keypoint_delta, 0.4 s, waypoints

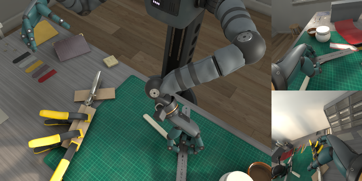R -255 466 564, 65 41 -64, -72 5 -69, 96, tips 15 -12 123, 21 106 124, 4 106 125, -13 107 122, -28 104 102. L 145 690 286, -7 88 -48, -99 1 15, 12, tips 18 -28 107, 18 -66 108, 6 -45 63, -10 -43 56, -22 -42 51. Camera 721, 0 80 61, 100 0 0

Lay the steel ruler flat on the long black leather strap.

R500500500500500500500500500 L498500501513499498489499502t501490496i501509496m500500500r500500500l500500501
